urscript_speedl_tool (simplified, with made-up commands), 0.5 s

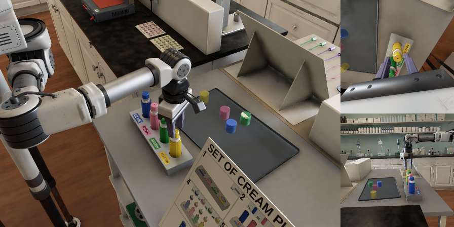R -2 649 648, 0 100 0, -51 0 -86, 38. Base. Camera 1654, -2 67 74, 100 3 0

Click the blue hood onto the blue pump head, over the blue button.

speedl(in_tool([0.048, -0.098, -0.030, 0.00, 0.00, 0.00]), a=5)
rq_move(129)
set_base([0.000, 0.000, 0.000])
